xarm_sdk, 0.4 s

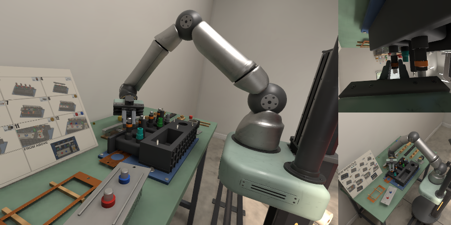R 451 207 113, -58 73 -36, -78 -62 0, 19. Base. Camera 135 655 311, 35 -90 -26, -91 -39 12
arm.set_servo_cartesian([451.5, 206.7, 112.6, -179.4, 68.9, -51.0])
arm.set_gripper_position(149)
base.move(0.0, 0.0, 0.0)

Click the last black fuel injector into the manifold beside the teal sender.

arm.set_servo_cartesian([450.3, 208.2, 96.7, -179.5, 68.9, -51.1])
arm.set_gripper_position(2)
